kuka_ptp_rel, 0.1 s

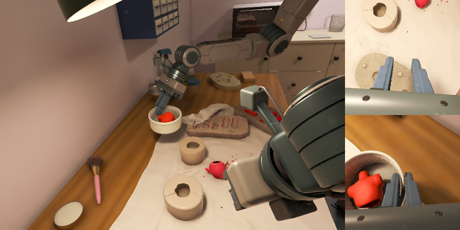R joints 12 22 81 27 -54 -9, 665 -417 127, 64 4 -77, 6 -100 0, 8. L joints 40 -10 57 20 -99 -93, 686 35 196, -9 -46 -88, -98 21 -1, 27. Torso joints 904. Camera 869 190 481, -34 -79 -51, -90 44 -8

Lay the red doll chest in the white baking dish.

R: PTP_REL {A1 -0.27, A2 1.56, A3 -0.56, A4 -1.36, A5 0.44, A6 4.56}
R: GRIP(5.3)
